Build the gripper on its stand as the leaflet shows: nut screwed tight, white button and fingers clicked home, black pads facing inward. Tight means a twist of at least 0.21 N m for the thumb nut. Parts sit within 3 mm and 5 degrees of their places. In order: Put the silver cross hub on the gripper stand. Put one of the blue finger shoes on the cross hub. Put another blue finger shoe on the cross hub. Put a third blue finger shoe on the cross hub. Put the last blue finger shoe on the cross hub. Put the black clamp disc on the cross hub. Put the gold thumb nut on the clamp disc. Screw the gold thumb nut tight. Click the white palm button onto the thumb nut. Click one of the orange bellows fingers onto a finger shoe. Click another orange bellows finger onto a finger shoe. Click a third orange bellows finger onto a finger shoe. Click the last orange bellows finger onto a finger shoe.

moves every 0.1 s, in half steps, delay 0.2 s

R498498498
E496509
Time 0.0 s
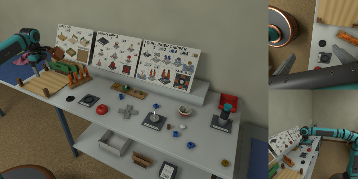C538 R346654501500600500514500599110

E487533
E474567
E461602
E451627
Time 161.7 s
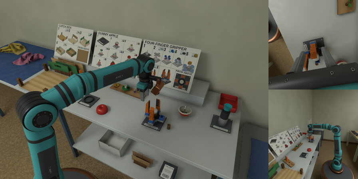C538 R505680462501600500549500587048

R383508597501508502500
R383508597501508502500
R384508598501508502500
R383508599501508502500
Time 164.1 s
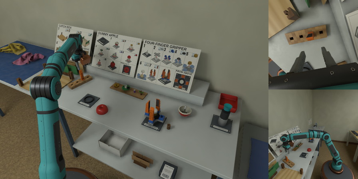C538 R387688564500600499571500571048

hold
hold
hold
hold
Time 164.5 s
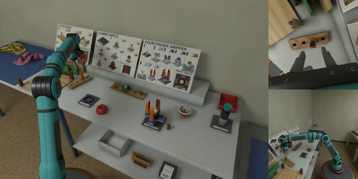C538 R382688568500600500571500570048

hold
R501496499
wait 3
R499516496500502500485
R497534494
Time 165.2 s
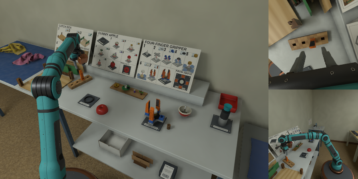C538 R383688568499600500571501570048

R497554494
R499560496501500499500
R500556497
R500544497
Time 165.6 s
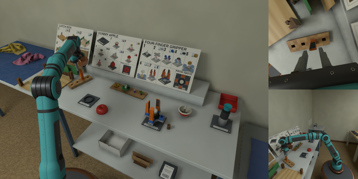C538 R382695567499600500572501569033

R500526497
hold
R499500499
hold
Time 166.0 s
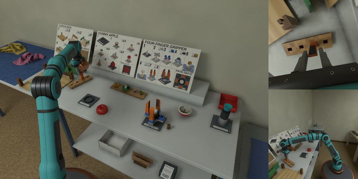C538 R382702567500600500572500569033

R499498499500500500467
hold
hold
hold
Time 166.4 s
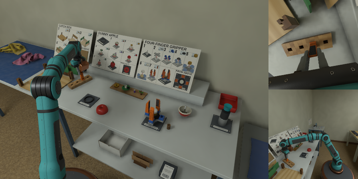C538 R382702567500600500572500569022

R499492499
R499486499
R499476499
R500468497
R500466497
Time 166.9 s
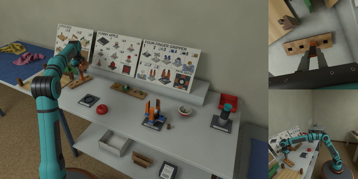C538 R382701567500600500572500569021

R500472497
R499482499
hold
hold
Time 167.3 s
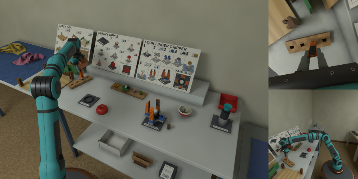C538 R382696567500600500572500569021

hold
R510474490
R522450480
R547422460500498500500
R570410439500496500500
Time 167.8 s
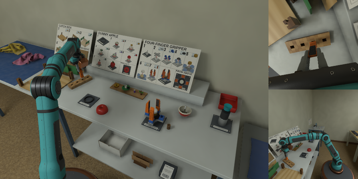C538 R383695567500600500572500569021

R594424421500494500500
R610446409500494500500
R618468403499492499500
R620474400499492499500
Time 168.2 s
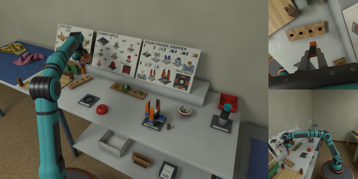C538 R393682558500600500571500571021

R620476400499492499500
R619476399499494499500
R618478398499494499500
R619478400499494499500
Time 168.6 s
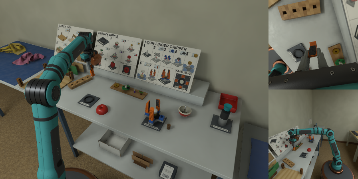C538 R415677541499600500567500574021

R620476401499492498500
R620476400499492498500
R620478400499492498500
R619476399500494497500
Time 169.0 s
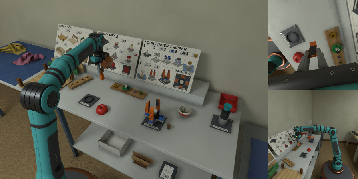C538 R436673523499600500564501577021

R620478400500494497500
R618476401499494498500
R619478402499492498500
R620476400499492498500
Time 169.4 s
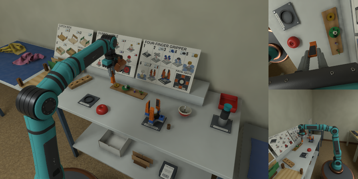C538 R457670506500600500561500580021

R620476400499492498500
R621476400499494498500
R621478400499494498500
R620478400499494498500
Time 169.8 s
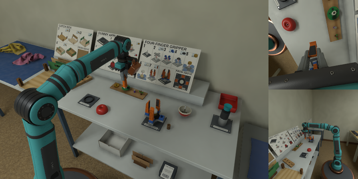C538 R479666489499600500557500582021

R620478399499492498500
R621480400499492498500
R621492400499492498500
R618508402499494498500
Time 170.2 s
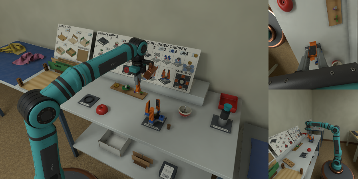C538 R500662471499600500553501585021

R607544410499494498500
R594578422499494498500
R572602440
R554606456
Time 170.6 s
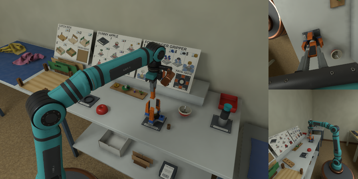C538 R521664454499600500550500587021

R530588472
R515566485
R503536494
hold
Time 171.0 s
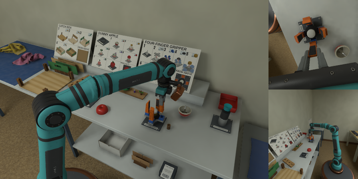C538 R532682446500600499548501588021

hold
hold
hold
hold
R497496499
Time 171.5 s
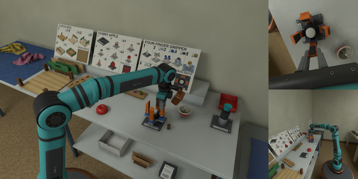C538 R532687445500600499548501588021

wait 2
R496500500502498499500
R496504502
R496506502
R498506501
R497506499
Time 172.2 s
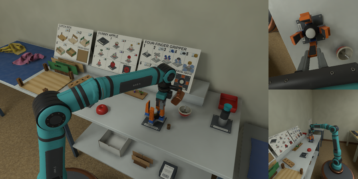C538 R532687445500600500547500588021

R497504499
R497504499
R499506498
R499508498
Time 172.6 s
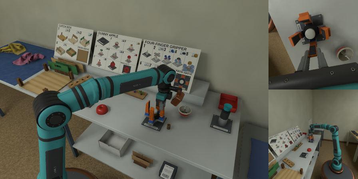C538 R532689446500600500547500588021

R497510499
R497510499
R497508499
R497508499
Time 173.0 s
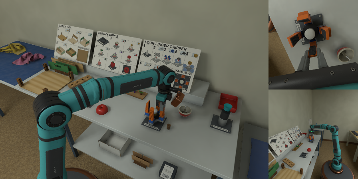C538 R532691446501600500547500588021

R497508499
R497510499
R497512499501500502500
R497514499
R497516499
R497516499
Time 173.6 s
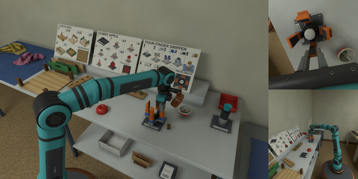C538 R532691445501600500547500588021

R497518499
R497498499
hold
hold
hold
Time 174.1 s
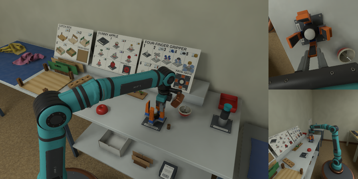C538 R532692445500600500547500588021

hold
hold
R497496499
hold
R497494499
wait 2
R497494499502500499510
hold
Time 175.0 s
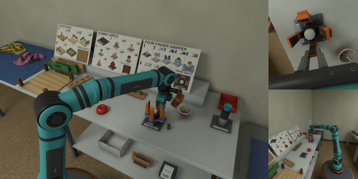C538 R532692446500600500547500588021

hold
hold
R497486499
R496468497
R491438500
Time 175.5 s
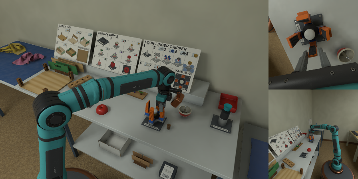C538 R532691446501600500547499588031

R482408505
R464390517500500500529
R443386529
R430398535
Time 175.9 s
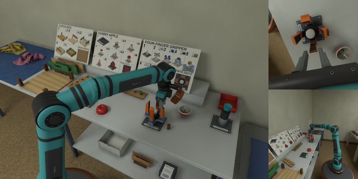C538 R531683446501600500547499588031

R429412533
R442432527
R456450519501500502500
R473468512
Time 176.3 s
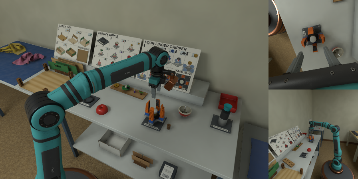C538 R521665452501600500547499588060

hold
R494492501
R497496499
hold
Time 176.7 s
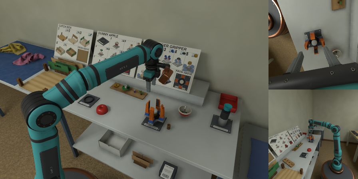C538 R515658454500600500547499588060

hold
hold
hold
hold
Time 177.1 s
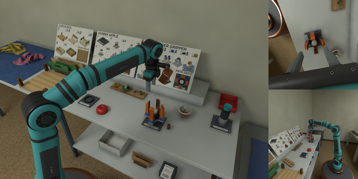C538 R515658455500600501547499588060

hold
hold
hold
hold
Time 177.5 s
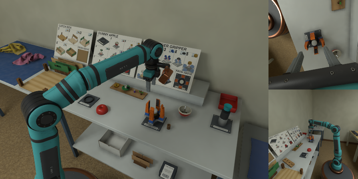C538 R515658455500600501547499588060

done
